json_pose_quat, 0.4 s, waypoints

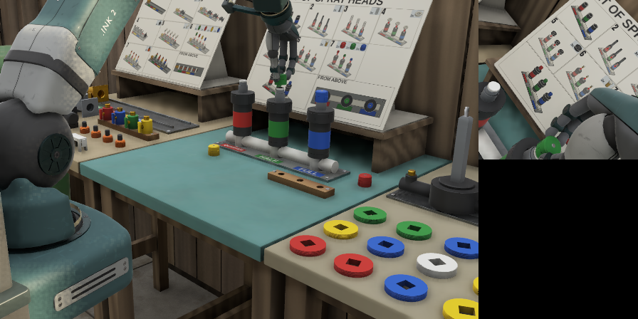R 745 50 194, -1 0 -100, 100 5 -1, 19, tips 16 29 124, 24 63 126, 7 63 125. Base. Camera -337 -580 413, 78 53 -32, 57 -82 1
{"arm": {"position": [0.745, 0.050, 0.194], "rotation": [0.003, -0.690, -0.724, 0.002], "gripper": 0.019, "thumb": [0.016, 0.029, 0.124], "index": [0.024, 0.063, 0.126], "middle": [0.007, 0.063, 0.125]}, "base": [0.000, 0.000, 0.000]}

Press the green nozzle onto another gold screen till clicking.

{"arm": {"position": [0.746, 0.052, 0.193], "rotation": [0.002, -0.690, -0.724, -0.001], "gripper": 0.003, "thumb": [0.018, 0.043, 0.120], "index": [0.023, 0.054, 0.123], "middle": [0.006, 0.058, 0.123]}}
